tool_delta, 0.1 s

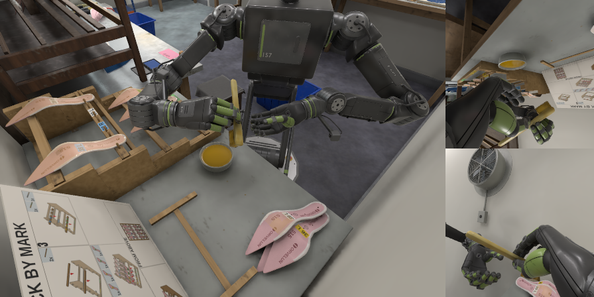R 25 355 421, 83 52 19, 54 -70 -46, 3, tips 14 38 124, 21 55 125, 5 57 127, -10 40 66, -22 39 60. L 102 407 447, -81 -35 -47, 51 -82 -25, 30, tips 15 -24 124, 21 -69 125, 4 -69 125, -12 -70 122, -28 -72 109. Base. Camera 1387, -1 75 67, 100 1 0

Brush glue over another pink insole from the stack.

R500500500500500500497t501520492i499491496m500493497r500500500l500500500 L468511508498492491500i500500500m500500500r500500500l500500500 B500500500
